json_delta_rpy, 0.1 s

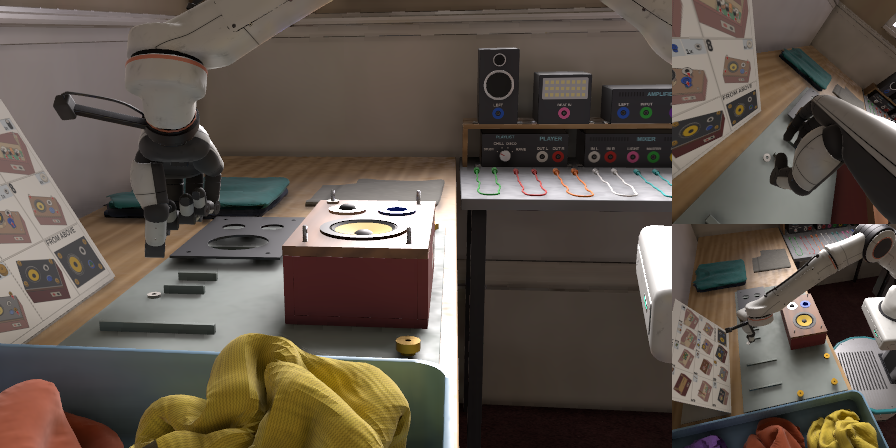R 791 75 69, 8 0 -100, 39 -92 4, 14, tips 25 42 155, 25 92 157, 9 62 105, -14 57 94, -30 56 84. Base. Camera 257 999 347, 29 -93 -23, -96 -29 -2

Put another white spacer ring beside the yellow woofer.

{"arm": {"position": {"x": 1.0, "y": 0.7, "z": -0.3}}}
